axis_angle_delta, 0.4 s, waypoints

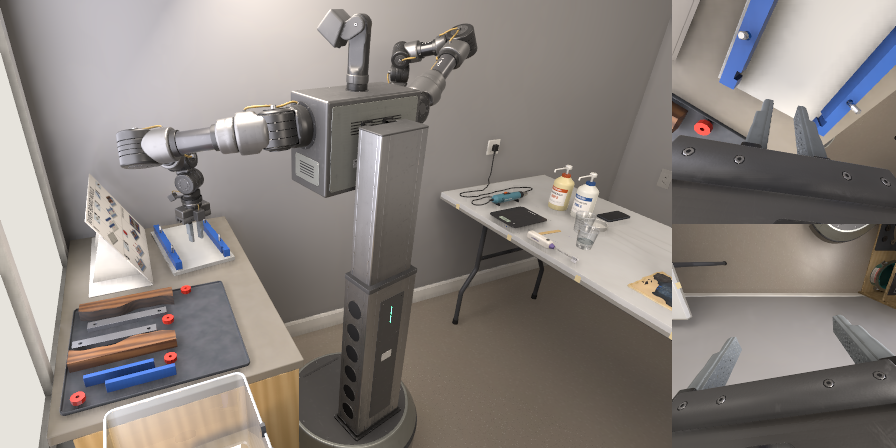R 364 -504 406, 0 0 -100, 0 100 0, 110. L 417 389 112, 1 0 -100, 23 -97 0, 26. Base. Camera -939 873 869, 69 -57 -45, -62 -78 4

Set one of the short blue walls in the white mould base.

right position: 0.0 0.0 0.0
left position: -11.8 9.3 1.7; rotation: -0.01 0.02 1.00 16.3
base: 0.0 0.0 0.0
